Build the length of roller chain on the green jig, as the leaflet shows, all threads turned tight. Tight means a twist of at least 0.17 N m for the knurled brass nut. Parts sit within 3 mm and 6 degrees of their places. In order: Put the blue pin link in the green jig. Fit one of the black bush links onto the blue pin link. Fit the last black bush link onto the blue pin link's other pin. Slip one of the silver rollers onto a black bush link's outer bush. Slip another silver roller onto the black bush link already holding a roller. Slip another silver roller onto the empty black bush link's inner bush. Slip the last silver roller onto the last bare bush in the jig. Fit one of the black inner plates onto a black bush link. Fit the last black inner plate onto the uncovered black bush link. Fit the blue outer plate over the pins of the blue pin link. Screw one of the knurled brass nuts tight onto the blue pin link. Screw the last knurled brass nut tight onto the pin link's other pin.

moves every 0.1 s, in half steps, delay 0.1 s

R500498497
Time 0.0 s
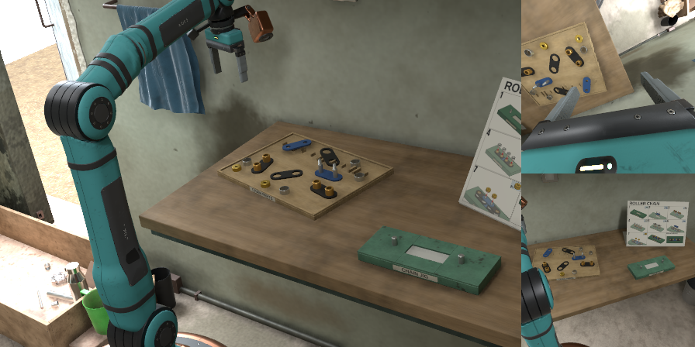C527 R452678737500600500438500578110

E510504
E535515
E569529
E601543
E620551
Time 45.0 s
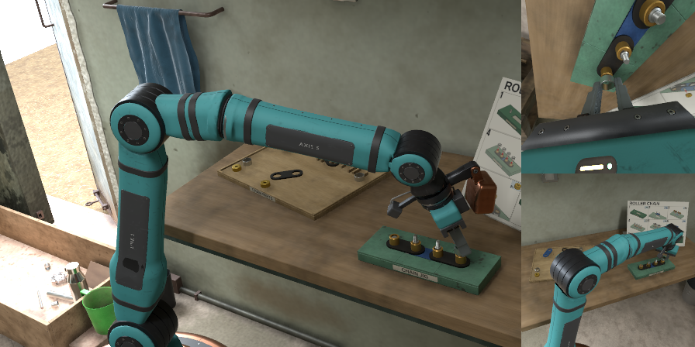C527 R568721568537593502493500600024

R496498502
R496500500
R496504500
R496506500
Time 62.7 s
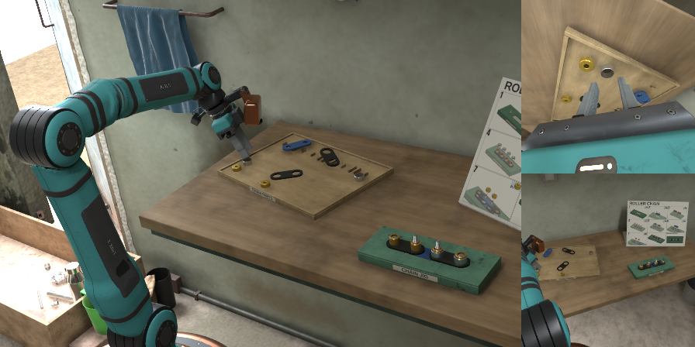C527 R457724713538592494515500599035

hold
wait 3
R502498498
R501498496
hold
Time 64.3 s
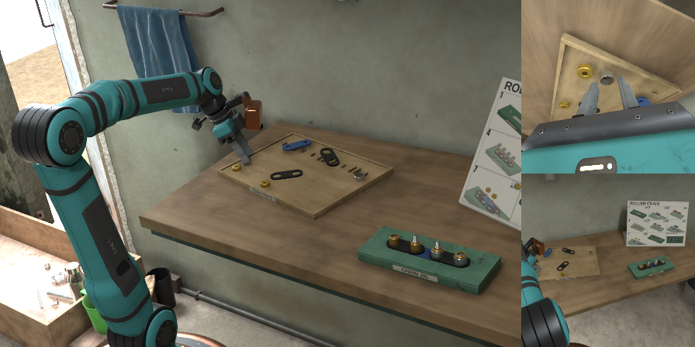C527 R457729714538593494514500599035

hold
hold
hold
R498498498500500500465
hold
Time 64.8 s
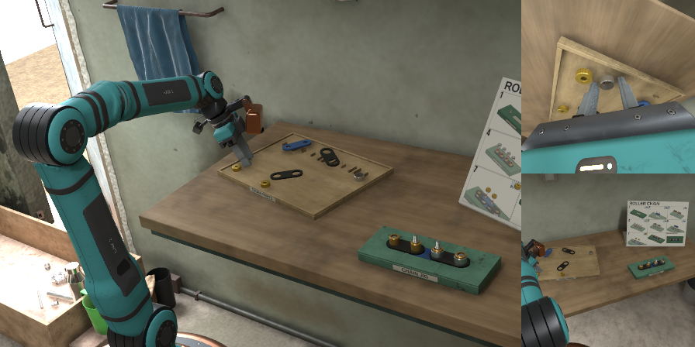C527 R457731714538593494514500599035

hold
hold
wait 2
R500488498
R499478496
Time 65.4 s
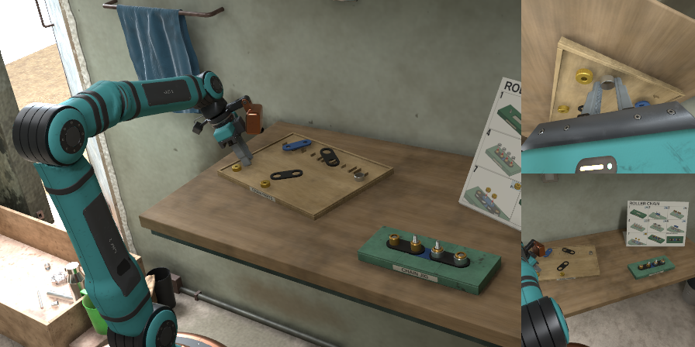C527 R457731714537593494514500599024

R506462487
R517452475
R535450450
R552456426
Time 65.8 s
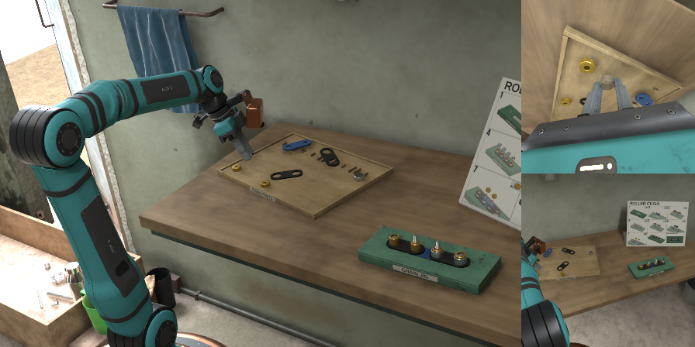C527 R458725711537593494514500599024

R563464404
R571470393
R575474388
R577476388
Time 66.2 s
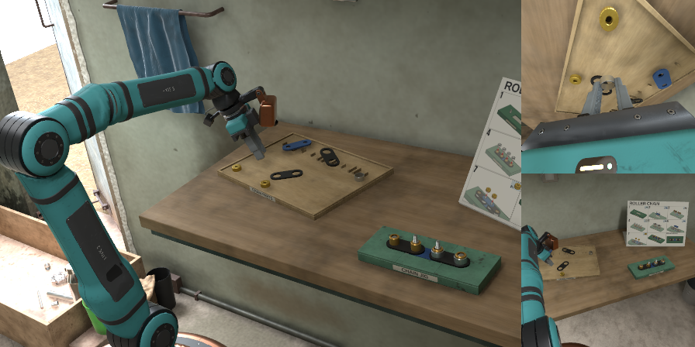C527 R469720697537593495514500599024

R577476386
R577478386
R578480386
R579482386
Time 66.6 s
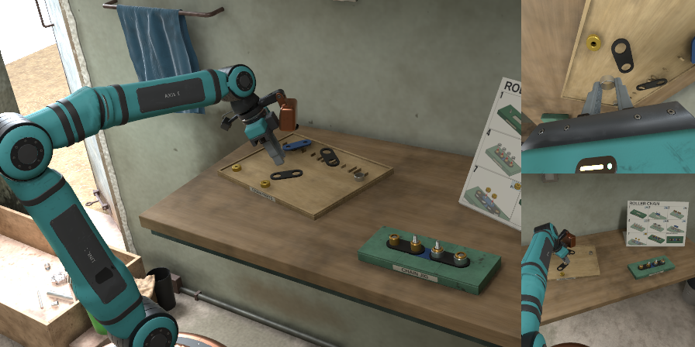C527 R481716678537593495514500599024

R579484386
R579484386
R578486384
R578486384
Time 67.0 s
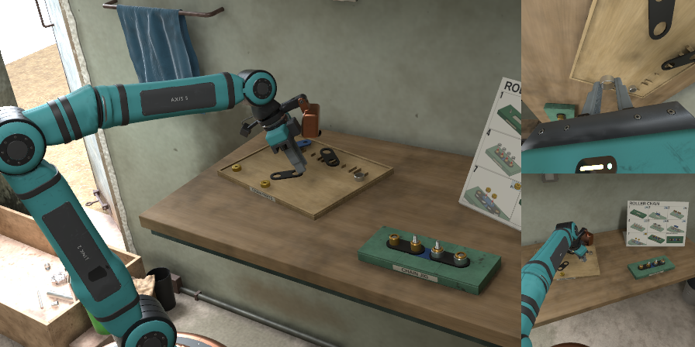C527 R495714660537593495514500599024

R578490384
R579490386
R579492386
R579494386
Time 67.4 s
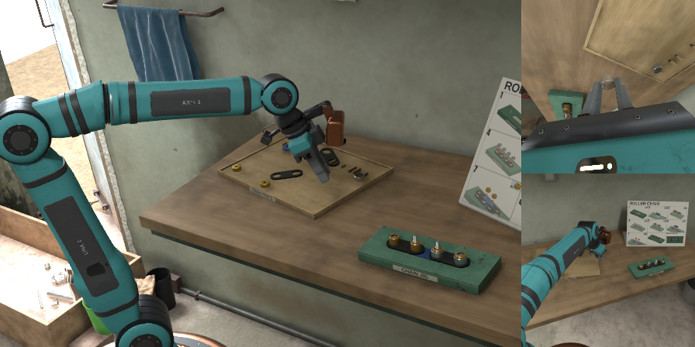C527 R507712641537593495514500599024

R578496384
R578498384
R578500384
R579502386
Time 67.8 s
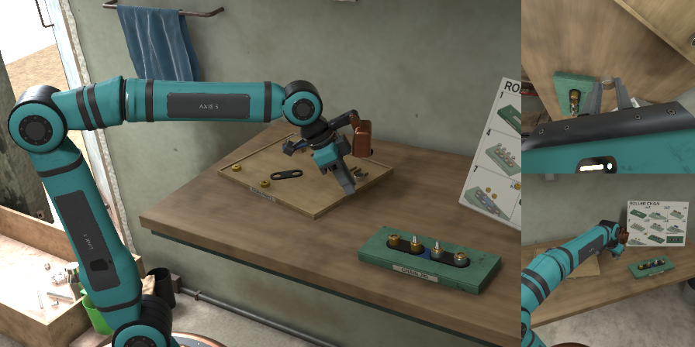C527 R520712623537593495514500599024

R579502386
R579504386
R578504386
R577506388
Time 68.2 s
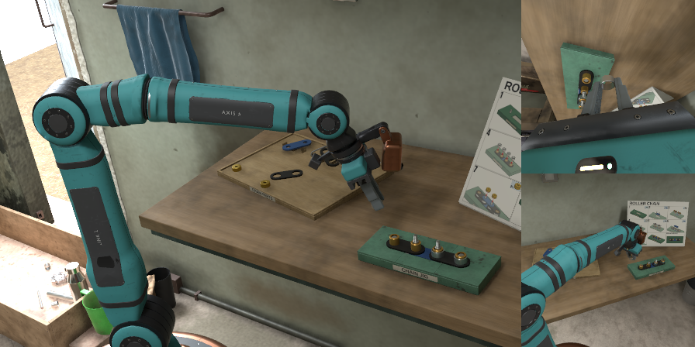C527 R534712604537593495514500599024

R570510395
R562514408
R543516435
R527514460
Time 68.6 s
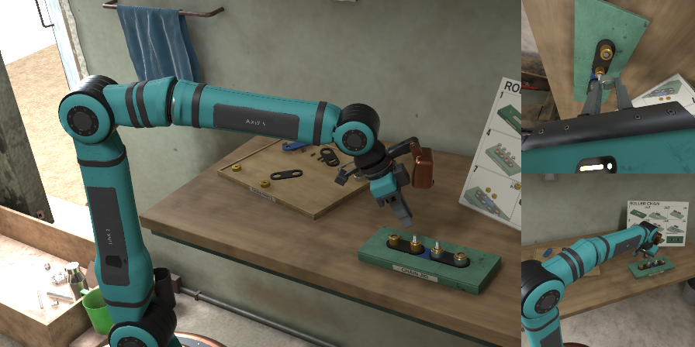C527 R545715587537593494514500599024

R512508482
hold
hold
hold
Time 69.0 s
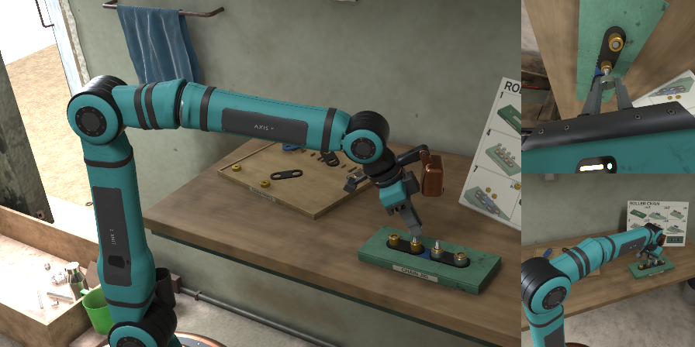C527 R548716583538592494514501599024

hold
hold
R496496501
R494496501
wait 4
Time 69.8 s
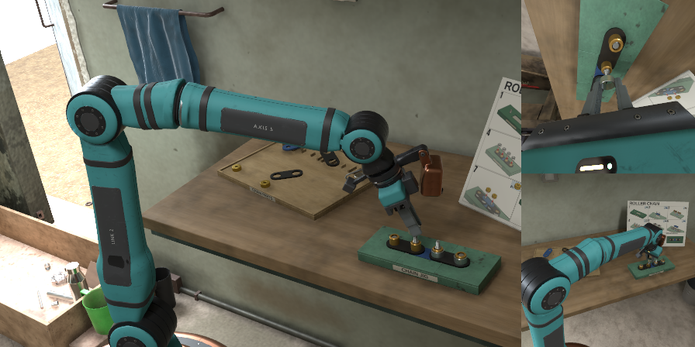C527 R548716583538592494514500599024

R498500502
R498502502
R498512502
R498518502
R498524500
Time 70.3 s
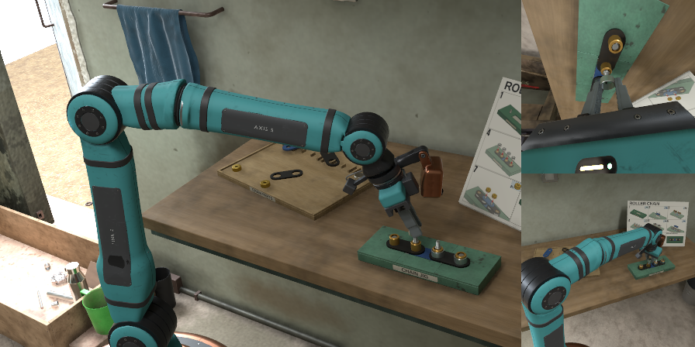C527 R548717584538592494514501599024

R498524500
R496522501
R496518501
R498518500
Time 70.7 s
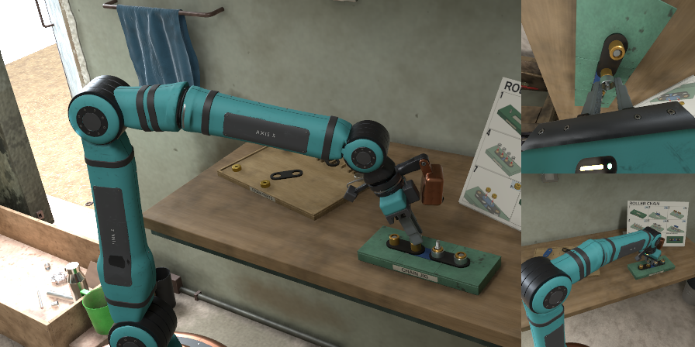C527 R548722584538593494514500599024

R498520500
R498520500
R498516500
hold
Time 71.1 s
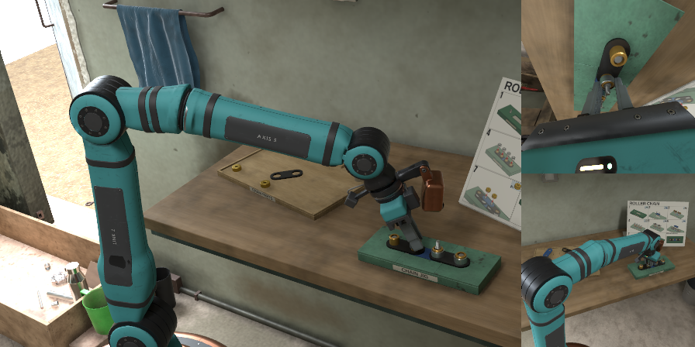C527 R548726584538592494514500599024

hold
hold
R496498501502500500511
hold
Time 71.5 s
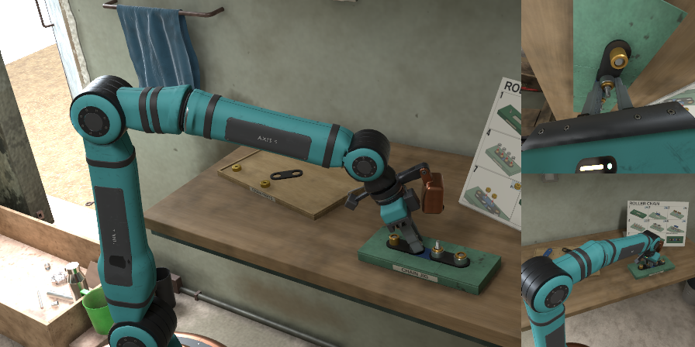C527 R548727584538592494514500599024

hold
hold
R498496500
R498488500
R498478500
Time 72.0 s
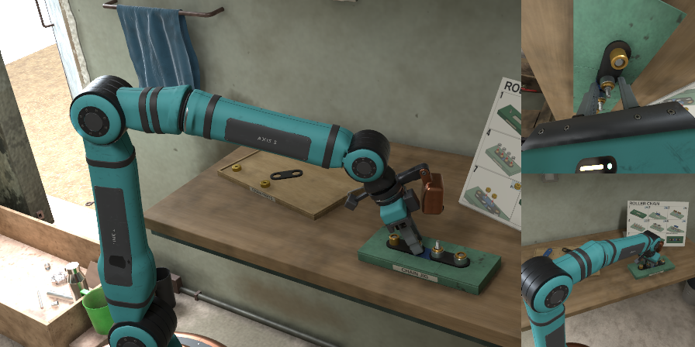C527 R548727584538593495514500599035

R498458500
R496444503
R494436515500498500500
R491438534500496500497
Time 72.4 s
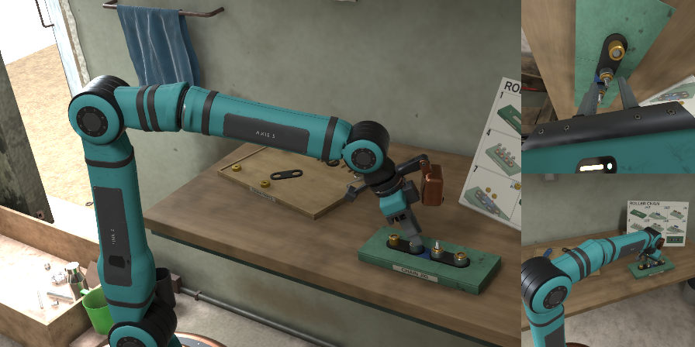C527 R548720584538593495514500599035

R483450565500490500500
R478464592500486498500
R472478612500482498500
R470486624500480498500
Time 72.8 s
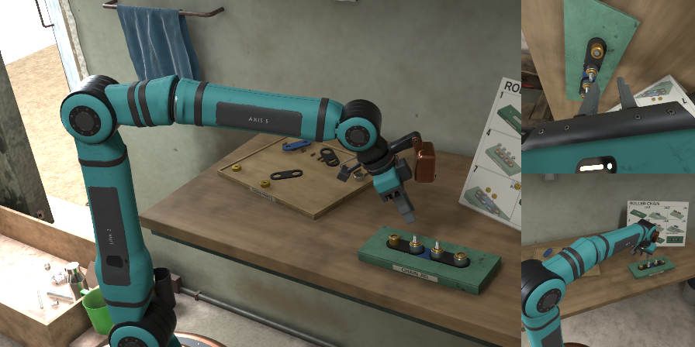C527 R546713595538592497509500600032

R470492627500480498500
R468498630500480498500
R468502631502480498500
R469506630502480498500
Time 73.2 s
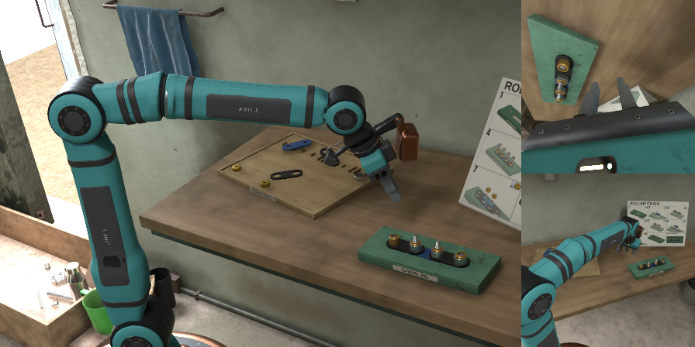C527 R541712616539592500498501600032

R469512629502480498500
R469514628502480498500
R468520628502480498500
R468524627502478500500
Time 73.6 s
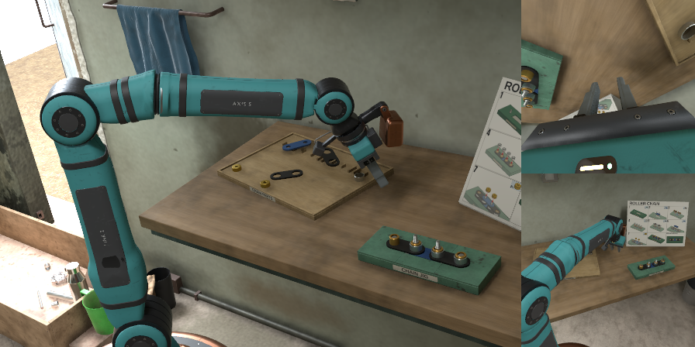C527 R536714637540592505487500599032

R469528627500480500500
R471530627500480498500
R472534623502480498500
R473532613502482499500
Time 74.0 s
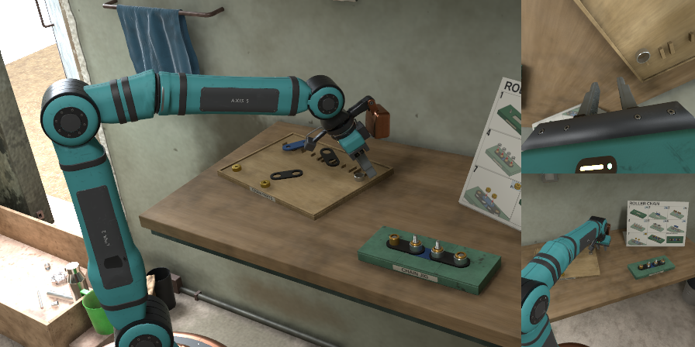C527 R532718655539592509477501597032

R477528591502486499500
R482522566502490499500
R490512537
R494504517502496501500
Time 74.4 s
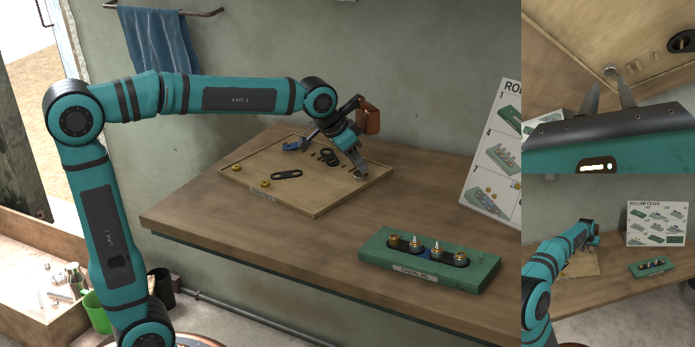C527 R528724672539591513468501595032

hold
hold
hold
R499506497
R499514497
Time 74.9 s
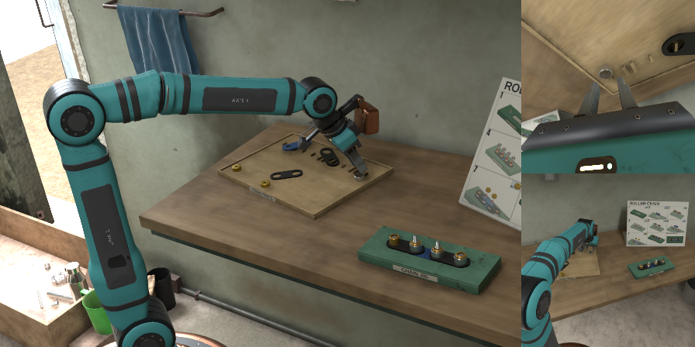C527 R528724674539591514467500594032

R499526497
R498532499
R498528499
R498520499
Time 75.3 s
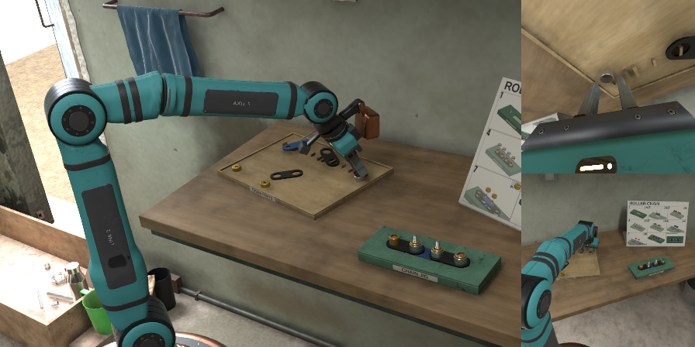C527 R528728673539591514467500594032

R498508499
hold
hold
R498498499500500500468
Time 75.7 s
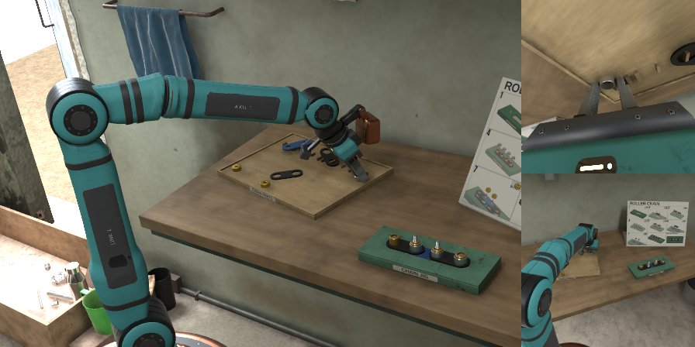C527 R528731673539591514467500594032

hold
hold
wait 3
R498488499
R499478497
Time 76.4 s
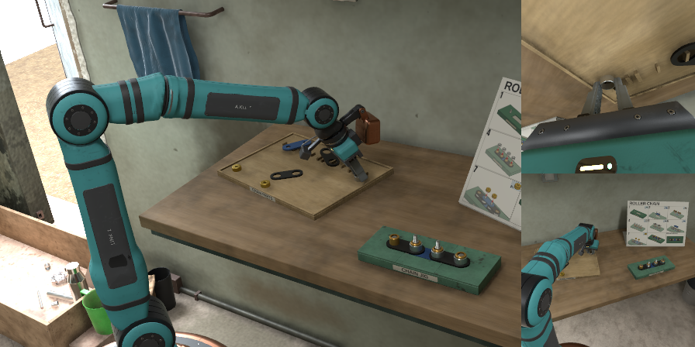C527 R528731673539591514467500594024

R500460489500502500500
R501446473
R505440443500504500500
R509442414500506500500
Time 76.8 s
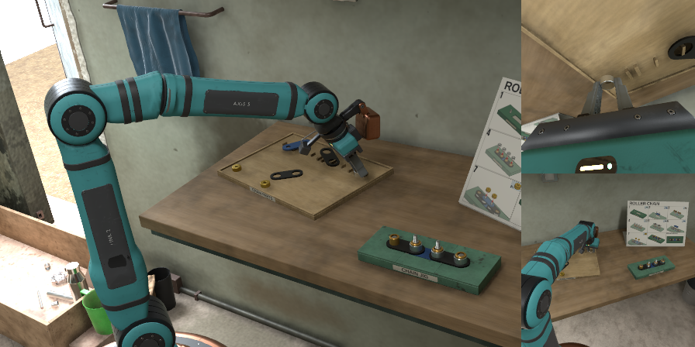C527 R528726672539591514467500594024

R512450390498508499500
R511456377498508499500
R512462370498508499500
R512466366498508499500
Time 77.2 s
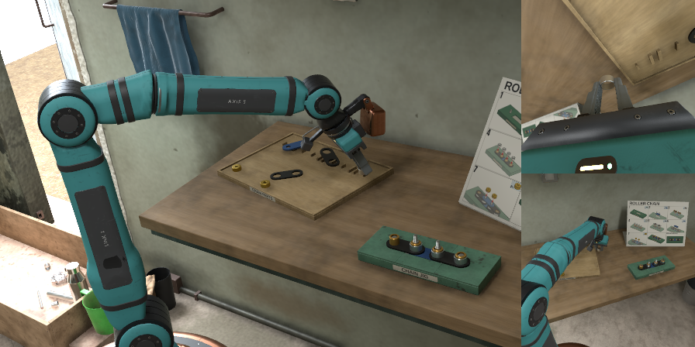C527 R530718656539591512471500596024

R515472365500510500500
R514478363498510499500
R514484363498510499500
R515490361498510500500
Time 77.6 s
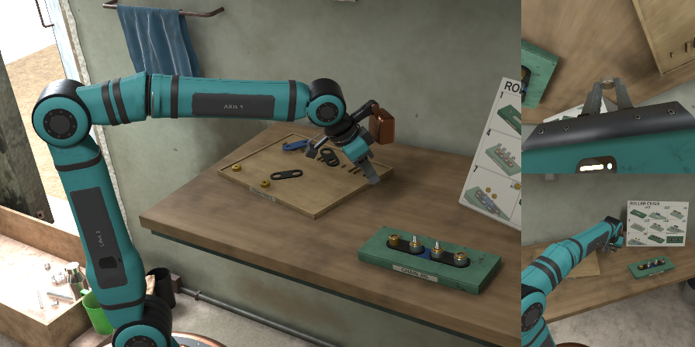C527 R533713634540591511475499597024

R514496364498510500500
R515502364500510500500
R514508368498508500500
R512516376498508500500
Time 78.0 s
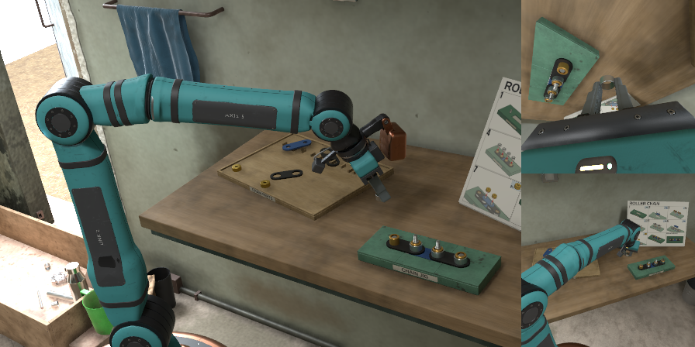C527 R535712614540591509480500598024

R508530402498506500500
R506538430
R502538462
R499532484
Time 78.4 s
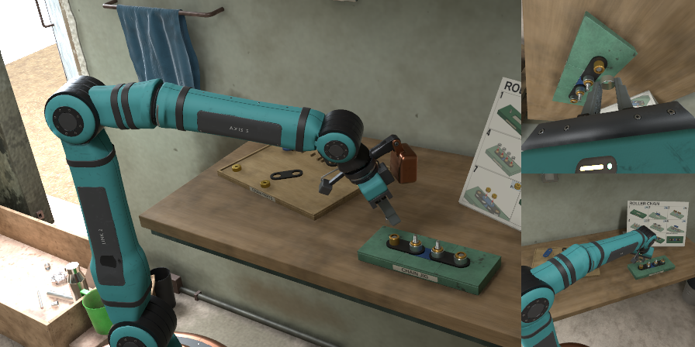C527 R538716594541591507484500599024

R499520496
hold
R498500500
hold
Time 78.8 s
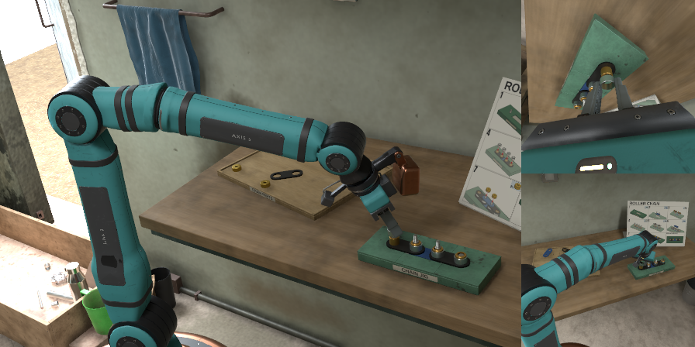C527 R538721592541591506484500599024

hold
R498498502
R498500502
R498504502
R498508502
R498510502
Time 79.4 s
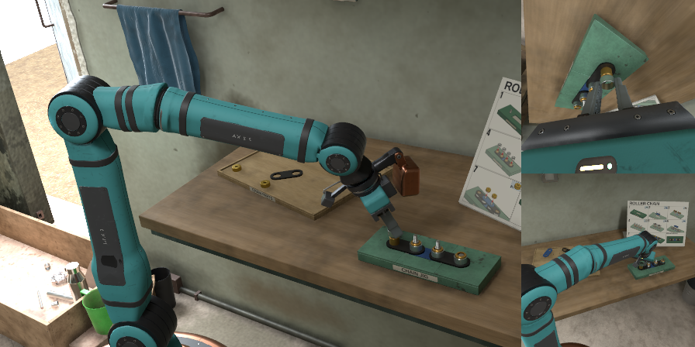C527 R538721592541591506484500599024

R496512499
R496516499
R496518499
R498518502
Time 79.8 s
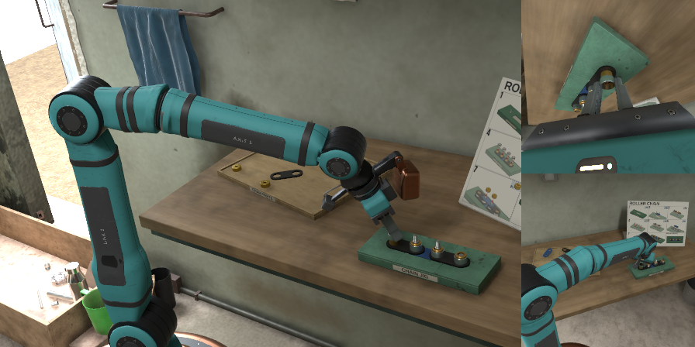C527 R538724592541591506484500599024

R498512502
R498506500
hold
hold
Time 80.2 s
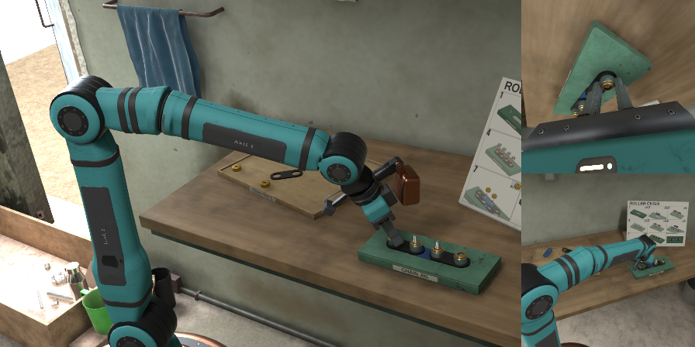C527 R538726592541591506484500599024

R498500500500502500500
hold
hold
hold
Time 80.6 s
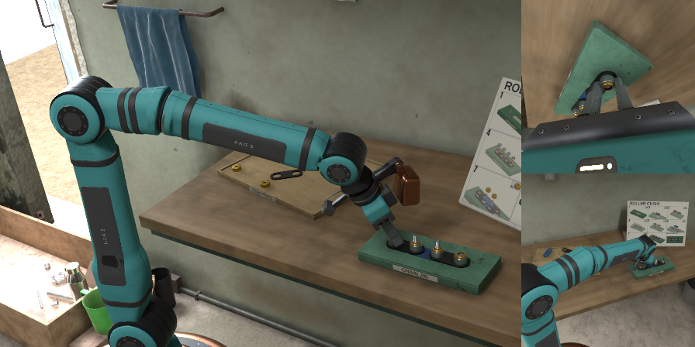C527 R538726592541591506485500599024

R498500502500500500511
hold
hold
hold
R496490499
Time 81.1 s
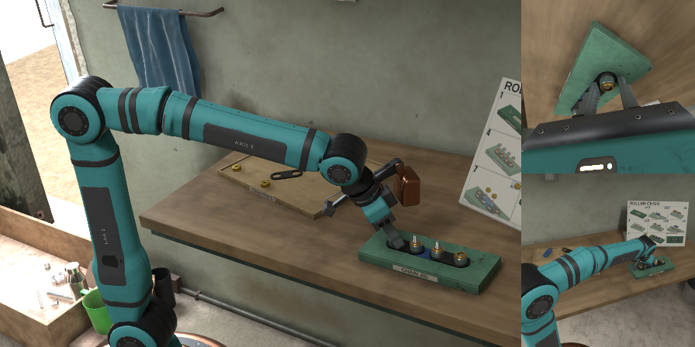C527 R538727592541591506485500599035

R496482499
R498468500
R498450500
R495440507
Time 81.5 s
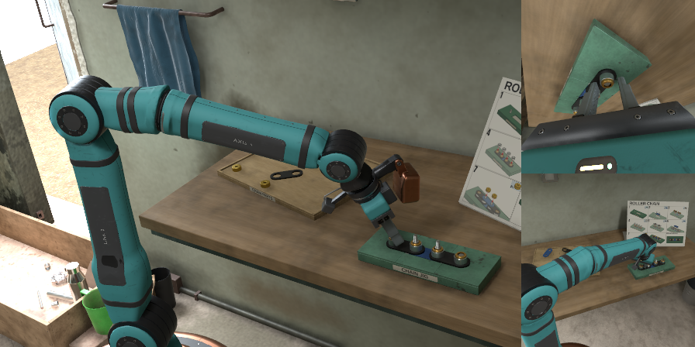C527 R538724592541591506485500599035

R485436520
R473446544500502500513
R459460571
R446474593500504500500
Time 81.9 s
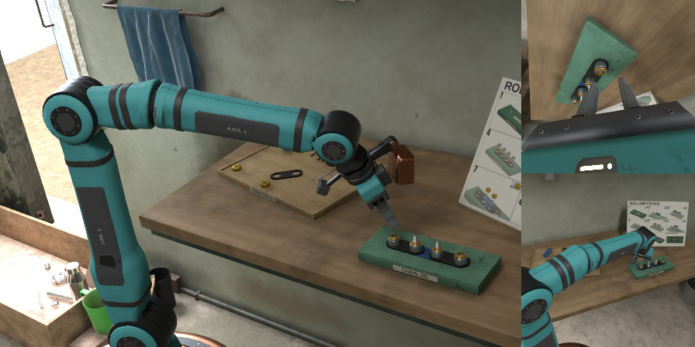C527 R536716594540591506485500599036

R438484606
R434488612500504500500
R434492614500504502500
R435496615
